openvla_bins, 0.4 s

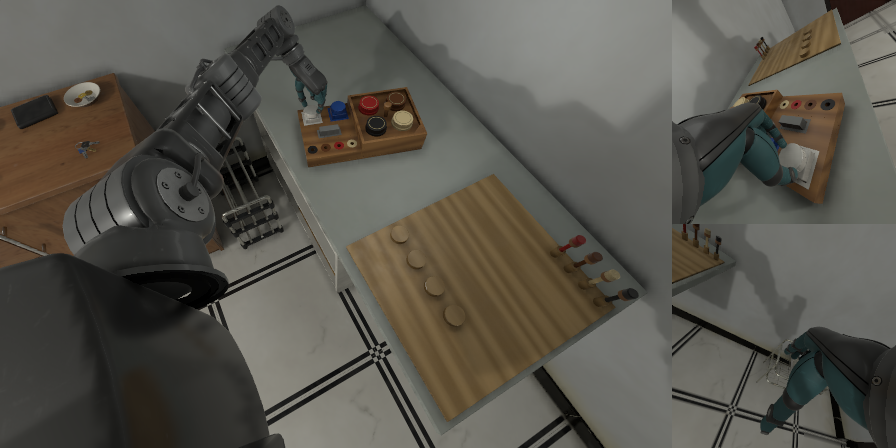R 342 646 321, 0 44 90, 95 -28 14, 96, tips 15 -12 123, 21 106 124, 4 106 125, -13 107 122. L -72 -355 906, 0 44 90, -85 -47 23, 22, tips 14 -19 124, 15 -68 125, 7 -44 69, -10 -42 62. Base. Head 72 64. Camera 1500, 0 -44 -90

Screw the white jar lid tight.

128 128 128 128 128 128 255 128 128 128 128 128 128 128 128 128 128 128 128 128 128 128 128 128 128 0 123 124 129 133 130 128 128 128 128 128 128 128 128 128 128 128 128
